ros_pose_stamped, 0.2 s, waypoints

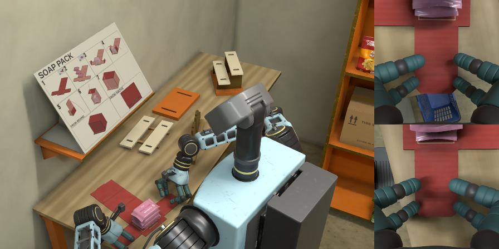R 413 -98 811, 2 49 -87, 100 -4 0, 30, tips 19 -25 113, 19 22 111, -19 31 115, -19 -31 115. L 421 126 811, -2 -49 -87, -100 4 0, 32, tips 19 27 114, 19 -21 110, -19 -31 115, -19 31 115. Base. Camera -372 733 2021, 51 -61 -60, -77 -64 -1
right_pose: {position: {x: 0.4126, y: -0.0976, z: 0.8113}, orientation: {x: -0.696, y: -0.671, z: -0.183, w: 0.178}}
right_gripper: {position: 0.0303}
right_thumb: {thumb_x: 0.0186, thumb_y: -0.0250, thumb_z: 0.1129}
right_index: {index_x: 0.0186, index_y: 0.0215, index_z: 0.1113}
right_middle: {middle_x: -0.0186, middle_y: 0.0307, middle_z: 0.1150}
right_ring: {ring_x: -0.0186, ring_y: -0.0309, ring_z: 0.1155}
left_pose: {position: {x: 0.4207, y: 0.1261, z: 0.8110}, orientation: {x: 0.670, y: -0.698, z: 0.176, w: 0.183}}
left_gripper: {position: 0.0316}
left_thumb: {thumb_x: 0.0186, thumb_y: 0.0271, thumb_z: 0.1143}
left_index: {index_x: 0.0186, index_y: -0.0207, index_z: 0.1101}
left_middle: {middle_x: -0.0186, middle_y: -0.0312, middle_z: 0.1150}
left_ring: {ring_x: -0.0186, ring_y: 0.0305, ring_z: 0.1148}
base: {forward: 0.0000, left: 0.0000, turn_left: 0.000}

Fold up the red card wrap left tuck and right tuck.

right_pose: {position: {x: 0.4128, y: -0.0892, z: 0.8396}, orientation: {x: -0.709, y: -0.684, z: -0.125, w: 0.122}}
right_thumb: {thumb_x: 0.0186, thumb_y: -0.0248, thumb_z: 0.1129}
right_index: {index_x: 0.0186, index_y: 0.0215, index_z: 0.1114}
right_middle: {middle_x: -0.0186, middle_y: 0.0218, middle_z: 0.1121}
right_ring: {ring_x: -0.0186, ring_y: -0.0235, ring_z: 0.1135}
left_pose: {position: {x: 0.4204, y: 0.1191, z: 0.8393}, orientation: {x: 0.682, y: -0.710, z: 0.120, w: 0.128}}
left_gripper: {position: 0.0319}
left_thumb: {thumb_x: 0.0186, thumb_y: 0.0280, thumb_z: 0.1146}
left_index: {index_x: 0.0186, index_y: -0.0204, index_z: 0.1099}
left_middle: {middle_x: -0.0186, middle_y: -0.0222, middle_z: 0.1119}
left_ring: {ring_x: -0.0186, ring_y: 0.0222, ring_z: 0.1117}
base: {forward: 0.0002, left: -0.0002, turn_left: 0.000}
